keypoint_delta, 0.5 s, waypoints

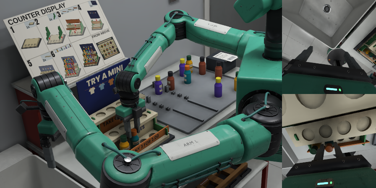R -98 842 1306, 0 100 -1, 70 1 71, 34. L -284 680 978, 0 100 0, 32 0 95, 110. Base. Camera 939, -4 46 89, 100 8 0

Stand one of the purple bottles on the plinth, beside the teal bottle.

R507462518501499499499499501 L500500500 B500500500
